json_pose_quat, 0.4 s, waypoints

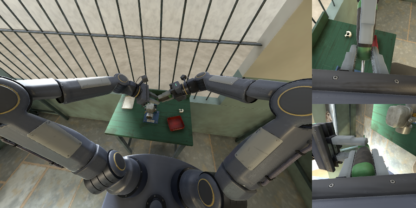R 429 38 1094, -16 84 -52, 18 -49 -85, 29. L 424 66 1082, 23 -74 -64, -97 -23 -8, 26. Base. Head 9 52. Camera 47 12 1534, 61 10 -79, 15 -99 0
{"right": {"position": [0.429, 0.038, 1.094], "rotation": [0.490, -0.863, -0.118, 0.027], "gripper": 0.029}, "left": {"position": [0.424, 0.066, 1.082], "rotation": [0.235, 0.701, -0.573, 0.354], "gripper": 0.026}, "base": [0.000, 0.000, 0.000], "head": [0.155, 0.907]}

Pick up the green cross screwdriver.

{"right": {"position": [0.430, 0.037, 1.095], "rotation": [0.490, -0.863, -0.118, 0.026], "gripper": 0.019}, "left": {"position": [0.424, 0.067, 1.082], "rotation": [0.234, 0.700, -0.574, 0.354], "gripper": 0.056}}
